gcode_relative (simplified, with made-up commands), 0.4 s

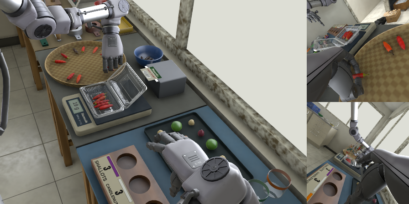R 351 -156 887, 0 50 -86, 0 86 50, 96, tips 15 -12 123, 26 105 124, 5 106 125, -16 106 122, -40 102 103. L 438 417 759, 0 1 -100, 35 94 0, 1, tips 16 -33 107, 22 -55 109, 5 -43 72, -11 -40 64, -27 -37 58. Base. Camera 108 -492 1432, 39 65 -65, 88 -47 6

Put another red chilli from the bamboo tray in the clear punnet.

T2 G91 G1 X0.5 Y-0.2 Z7.5 A0.0 B0.0 C0.0 S0.0
T2 M100 (thumb) 0.9 -2.1 0.1
T2 M100 (index) 0.0 1.7 0.0
T2 M100 (middle) 0.0 -0.1 -4.1
T2 M100 (ring) -0.1 -0.1 -3.8
T2 M100 (little) -0.1 0.0 -3.0
